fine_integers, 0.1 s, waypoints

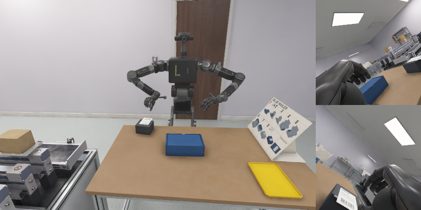R 463 -256 146, 78 -10 -62, 62 -7 78, 40, tips 15 19 124, 21 74 125, 4 74 125, -13 75 122, -27 77 109. L 450 187 159, 48 -59 -66, -52 41 -75, 59, tips 15 -10 125, 21 -83 125, 4 -83 125, -13 -84 122, -27 -86 109. Base. Camera 1803 60 727, -91 -17 -37, -17 98 -3
46340,-25583,14625,17644,15650,7557,4009,1511,1918,12441,2104,7431,12520,416,7425,12505,-1253,7459,12204,-2729,7727,10926,44963,18700,15900,-10776,24480,-11759,5856,1518,-965,12475,2074,-8306,12539,379,-8336,12504,-1258,-8401,12197,-2724,-8551,10886,0,0,0

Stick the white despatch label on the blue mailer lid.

48461,-25282,9216,16899,14972,8290,3915,1539,1973,12451,2058,7441,12498,416,7374,12550,-1255,7441,12200,-2724,7712,10926,45017,18718,15876,-10777,24486,-11754,5896,1512,-996,12474,2070,-8279,12539,383,-8293,12508,-1256,-8416,12199,-2717,-8567,10883,13,4,4
